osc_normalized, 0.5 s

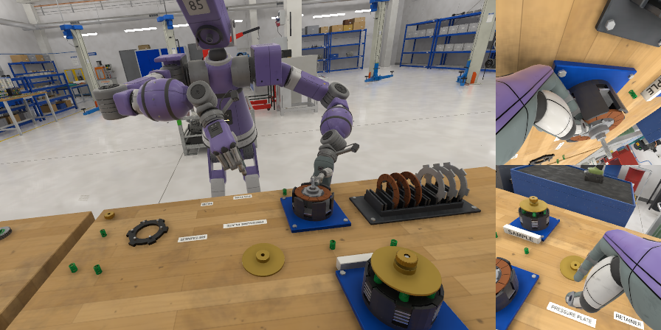R 533 47 169, 0 37 -93, 100 0 0, 9, tips 15 29 124, 15 64 126, 6 44 74, -10 40 66. L 491 261 61, 79 -59 18, -12 14 98, 0, tips 15 -38 125, 16 -52 125, 7 -45 63, -10 -43 55. Base. Camera 1115 47 440, -91 2 -41, 7 99 -9

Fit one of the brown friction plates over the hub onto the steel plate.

[0.000, 0.000, 0.000, 0.000, 0.000, 0.000, 0.81, 0.000, 0.000, 0.000, 0.000, 0.000, 0.000, 0.000, 0.000, 0.000, 0.000, 0.000, 0.000, -0.002, -0.001, 0.020, 0.000, 0.000, 0.000, 0.96, -0.001, 0.067, 0.009, -0.008, -0.065, 0.009, 0.000, 0.000, 0.000, 0.000, 0.003, 0.007, 0.000, 0.000, 0.000]
